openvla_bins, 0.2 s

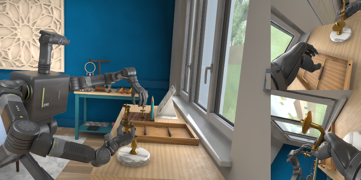R -46 167 982, -3 -60 80, 98 15 15, 12, tips 14 34 124, 23 60 125, 7 60 124, -10 43 56, -22 42 50. L 11 89 1266, -5 99 14, -68 -13 72, 37, tips 15 -21 124, 21 -73 125, 4 -73 125, -13 -72 121, -28 -74 109. Base. Camera 499, 5 -99 -14

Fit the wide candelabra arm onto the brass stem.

130 128 127 121 135 114 0 128 128 128 128 128 128 128 128 128 128 128 128 128 128 128 128 128 128 128 128 128 98 128 128 128 128 128 128 128 128 128 128 128 128 128 128 128 128 128 128
